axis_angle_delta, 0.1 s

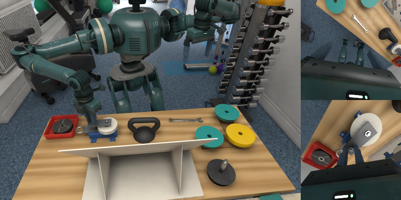R 330 -377 87, 1 0 -100, 84 54 1, 20. L 404 103 311, 0 0 -100, 0 -100 0, 110. Base. Camera 935 -423 655, -68 38 -63, 49 87 0

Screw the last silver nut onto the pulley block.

right position: 0.0 0.0 0.0; rotation: -0.02 -0.01 1.00 27.5
base: 0.0 0.0 0.0
